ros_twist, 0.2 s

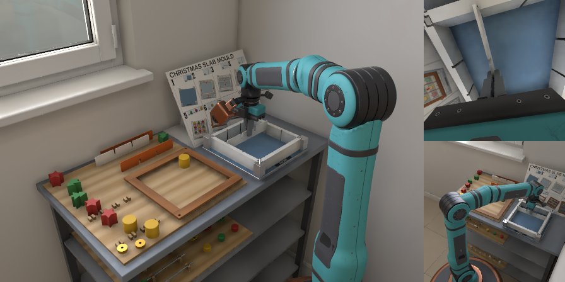R 448 -451 64, 0 0 -100, -92 40 0, 3. Camera 114 743 753, 32 -80 -51, -93 -38 1

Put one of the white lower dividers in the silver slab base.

twist: {linear: {x: -0.001, y: 0.005, z: -0.027}, angular: {x: 0.00, y: 0.00, z: 0.00}}
gripper: {position: 0.000}
